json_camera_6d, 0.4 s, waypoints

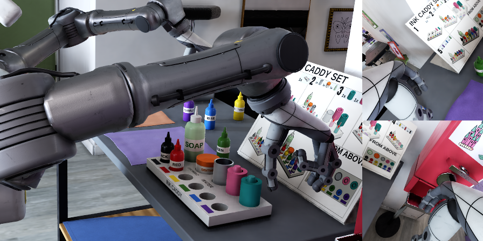R 180 96 848, -6 95 31, 98 0 20, 56, tips 13 15 134, 25 86 135, 7 87 135, -11 44 71. L 51 -111 1517, -7 95 30, -100 -5 -6, 37, tips 14 -24 134, 26 -77 136, 6 -77 135, -11 -43 71. Base. Camera 525, 6 -95 -31
{"right": {"position": [0.180, 0.096, 0.848], "rotation": [-0.191, -0.314, 0.930, 0.980, -0.005, 0.200], "gripper": 0.056, "thumb": [0.013, 0.015, 0.134], "index": [0.025, 0.086, 0.135], "middle": [0.007, 0.087, 0.135], "ring": [-0.011, 0.044, 0.071]}, "left": {"position": [0.051, -0.111, 1.517], "rotation": [0.045, 0.303, -0.952, -0.997, -0.050, -0.063], "gripper": 0.037, "thumb": [0.014, -0.024, 0.134], "index": [0.026, -0.077, 0.136], "middle": [0.006, -0.077, 0.135], "ring": [-0.011, -0.043, 0.071]}, "base": [0.000, 0.000, 0.000]}

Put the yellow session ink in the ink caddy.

{"right": {"position": [0.180, 0.096, 0.848], "rotation": [-0.191, -0.314, 0.930, 0.980, -0.004, 0.200], "gripper": 0.056, "thumb": [0.013, 0.014, 0.134], "index": [0.026, 0.087, 0.135], "middle": [0.007, 0.087, 0.135], "ring": [-0.011, 0.044, 0.070]}, "left": {"position": [0.152, -0.129, 1.650], "rotation": [0.264, 0.310, -0.913, -0.963, 0.030, -0.268], "gripper": 0.037, "thumb": [0.014, -0.024, 0.134], "index": [0.026, -0.078, 0.135], "middle": [0.006, -0.077, 0.135], "ring": [-0.011, -0.044, 0.070]}, "base": [0.000, 0.000, 0.000]}
